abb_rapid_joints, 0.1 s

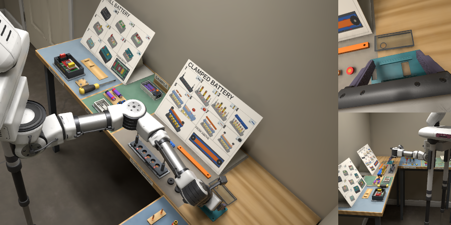R joints -26 92 95 88 -50 -93 80, 897 -87 38, 54 41 -73, 60 -80 0, 99. Torso joints 564. Base. Camera 483 -748 1111, 18 70 -69, 98 -9 17
MoveAbsJ [-25.6,91.8,95.1,88.4,-50.0,-92.8,79.6], vmax, fine, tool0;
g_MoveTo 98.5;
Set_torso [564.0];
Set_base [0.0,0.0,0.0];

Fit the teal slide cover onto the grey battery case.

MoveAbsJ [-25.7,91.0,95.7,87.7,-49.1,-91.9,79.7], vmax, fine, tool0;
Set_base [-0.2,0.2,0.0];
